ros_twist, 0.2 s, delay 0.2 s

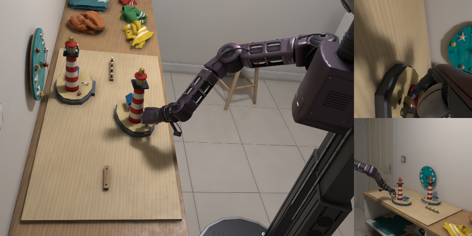R 597 -93 60, 23 -57 -79, 93 38 0, 6, tips 13 25 104, 13 50 105, 6 37 56, -8 35 50, -18 34 45. Base. Camera 408 991 1032, 5 -77 -64, -96 -21 17

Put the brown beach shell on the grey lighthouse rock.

twist: {linear: {x: -0.001, y: -0.004, z: -0.021}, angular: {x: 0.00, y: 0.00, z: 0.00}}
gripper: {position: 0.000}
thumb: {thumb_x: 0.000, thumb_y: 0.000, thumb_z: 0.000}
index: {index_x: 0.000, index_y: 0.000, index_z: 0.000}
middle: {middle_x: 0.000, middle_y: 0.000, middle_z: 0.000}
ring: {ring_x: 0.000, ring_y: 0.000, ring_z: 0.000}
little: {little_x: 0.000, little_y: 0.000, little_z: 0.000}
cmd_vel: {linear: {x: 0.000, y: 0.000}, angular: {z: 0.00}}
